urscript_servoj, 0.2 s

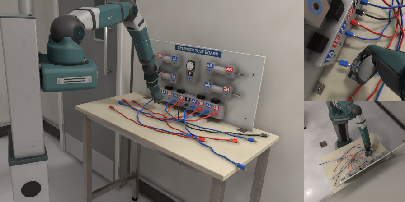R joints -33 70 78 11 119, 602 379 895, 17 74 -65, 26 -67 -70, 0, tips 17 34 107, 19 50 108, 7 45 63. Torso joints 824. Base. Camera -114 -1030 1396, 42 85 -31, 90 -43 5
servoj([-0.5760, 1.2277, 1.3569, 0.1980, 2.0719])
rq_move(255)
set_thumb([0.017, 0.034, 0.107])
set_index([0.019, 0.050, 0.108])
set_middle([0.007, 0.045, 0.063])
set_torso([0.824])
set_base([0.000, 0.000, 0.0000])

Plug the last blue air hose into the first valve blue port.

servoj([-0.5725, 1.2363, 1.3355, 0.2099, 2.0727])
set_thumb([0.021, 0.058, 0.089])
set_index([0.025, 0.027, 0.087])
set_base([0.000, 0.000, 0.0001])
